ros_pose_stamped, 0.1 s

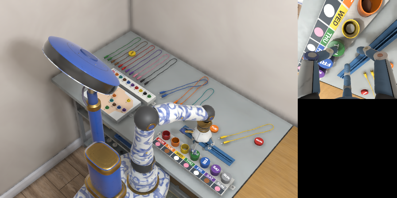R 323 -125 63, -1 1 -100, 99 13 -1, 56, tips 0 -37 146, 31 18 146, -31 18 147. Base. Camera -616 -625 1487, 52 46 -73, 68 -74 2
pose: {position: {x: 0.3233, y: -0.1249, z: 0.0628}, orientation: {x: -0.660, y: -0.751, z: 0.002, w: 0.008}}
gripper: {position: 0.0564}
thumb: {thumb_x: 0.0000, thumb_y: -0.0371, thumb_z: 0.1462}
index: {index_x: 0.0309, index_y: 0.0176, index_z: 0.1463}
middle: {middle_x: -0.0313, middle_y: 0.0177, middle_z: 0.1466}
base: {forward: 0.0000, left: 0.0000, turn_left: 0.000}

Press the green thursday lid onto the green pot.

pose: {position: {x: 0.3230, y: -0.1247, z: 0.0484}, orientation: {x: -0.660, y: -0.751, z: 0.000, w: 0.006}}
gripper: {position: 0.0566}
thumb: {thumb_x: 0.0000, thumb_y: -0.0368, thumb_z: 0.1465}
index: {index_x: 0.0312, index_y: 0.0178, index_z: 0.1464}
middle: {middle_x: -0.0315, middle_y: 0.0177, middle_z: 0.1466}
